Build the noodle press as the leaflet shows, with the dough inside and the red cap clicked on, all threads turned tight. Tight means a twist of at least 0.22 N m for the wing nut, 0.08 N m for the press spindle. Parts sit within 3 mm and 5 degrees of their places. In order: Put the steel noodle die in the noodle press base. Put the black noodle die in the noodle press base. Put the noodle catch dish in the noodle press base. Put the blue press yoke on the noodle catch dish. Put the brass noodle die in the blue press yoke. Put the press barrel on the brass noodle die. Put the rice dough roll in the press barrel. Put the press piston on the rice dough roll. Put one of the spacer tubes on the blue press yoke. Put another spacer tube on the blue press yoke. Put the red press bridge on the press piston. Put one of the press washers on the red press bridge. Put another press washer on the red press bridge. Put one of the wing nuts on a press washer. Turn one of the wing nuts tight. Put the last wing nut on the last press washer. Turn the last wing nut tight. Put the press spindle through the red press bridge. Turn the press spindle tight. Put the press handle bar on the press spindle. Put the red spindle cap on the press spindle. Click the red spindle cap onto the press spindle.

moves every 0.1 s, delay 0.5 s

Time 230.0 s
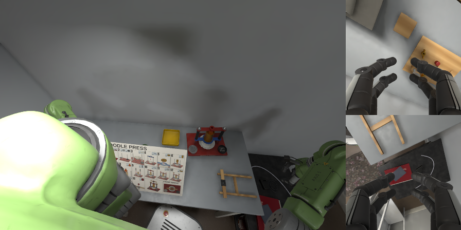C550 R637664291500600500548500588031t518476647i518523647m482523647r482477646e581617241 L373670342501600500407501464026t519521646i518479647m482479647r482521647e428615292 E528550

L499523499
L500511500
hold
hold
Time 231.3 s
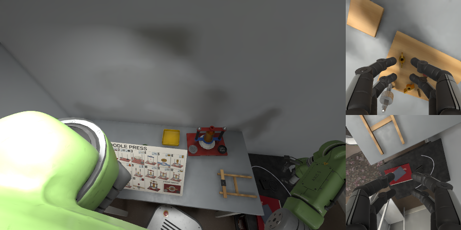C550 R638664291500600500548500588031t518476647i518523647m482523647r482477646e581617241 L357694339500600500405500468026t519521646i518479647m482479647r482521647e419618294 E528550

L503519498t500495500i500505500m500505500r500495500
L501519498t500497499i500505498m500505498r500495498
L501516498t500499500i500502500m500501500r500499500
L501511499
hold
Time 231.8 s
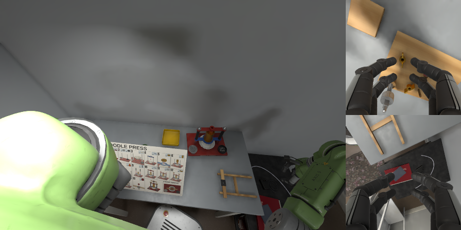C550 R638664291500600500548500588031t518476647i518523647m482523647r482477646e581617241 L358696338500600500405500468022t519518646i518481647m482481647r482519647e419619294 E528550

hold
hold
hold
L500500499t500498500i500503500m500503500r500497500
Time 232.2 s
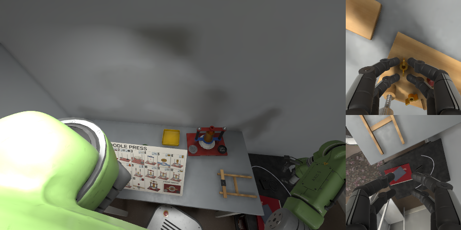C550 R638664291500600500548500588031t518476647i518523647m482523647r482477646e581617241 L358703338500600500405500468014t519515646i518485646m482486646r482515646e418619295 E528550

L500501499t500496500i500505500m500505500r500495500
Lt500496500i500505500m500505500r500495500
L500498499t500496500i500505500m500505500r500495500
Lt500496500i500505500m500505500r500495500
Lt500496500i500505500m500505500r500495500
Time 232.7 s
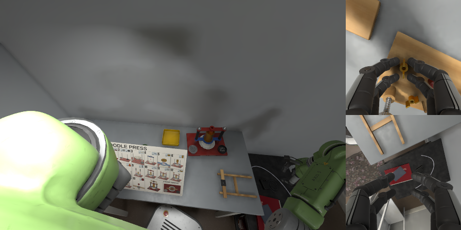C550 R638664291500600500548500588031t518476647i518523647m482523647r482477646e581617241 L358704338500600500405500468014t519515646i518485647m482485647r482516647e418620295 E528550

Lt500499500i500501500m500503500
Lt500494497i500511495m500510495r500490495
Lt500487493i500520489m500520489r500480489
L501498499t500482490i500526484m500526484r500474484
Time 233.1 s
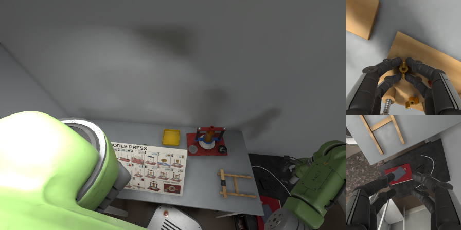C550 R638664291500600500548500588031t518476647i518523647m482523647r482477646e581617241 L358704338500600500405500468004t519510646i518491647m482490647r482510647e418620295 E528550

L500494499t500483491i500525485m500525485r500475485
L501488499i500524486r500476486
L501479498t500484492m500524486
L503468499
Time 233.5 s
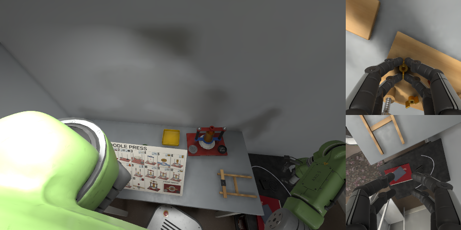C550 R638664291500600500548500588031t518476647i518523647m482523647r482477646e581617241 L358704338500600500405500468000t519508646i518493647m482493647r482508647e418620295 E528550

L508457501500499499500
L515449503500498499500
L525447506500495499500
L535451508500493499500
